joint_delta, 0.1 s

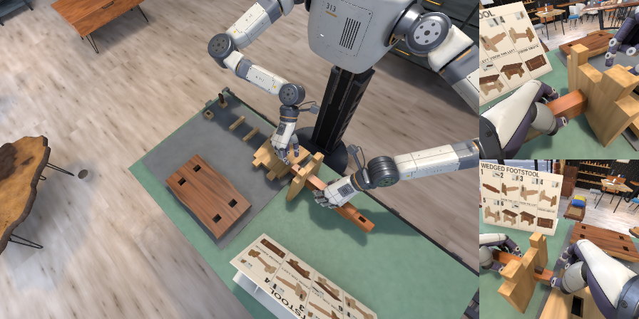R joints 66 18 -92 112 24 -71 112, 468 115 147, 0 48 -88, 100 -1 0, 16, tips 15 25 125, 15 69 125, 6 43 74, -10 40 66, -21 39 59. L joints 38 75 -69 115 56 -25 52, 469 254 82, -4 -45 -89, -100 9 0, 24, tips 15 -26 124, 21 -65 126, 4 -65 125, -13 -63 121, -28 -61 109. Torso joints 802. Base. Camera 838 333 946, -26 -39 -88, -71 70 -10

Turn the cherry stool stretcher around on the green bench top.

R502508502508503499498507t500493500i500506500m500500499r500500500l501500499 L502501500502503497499485t504459481i499523491m500508497r500504499l501502499
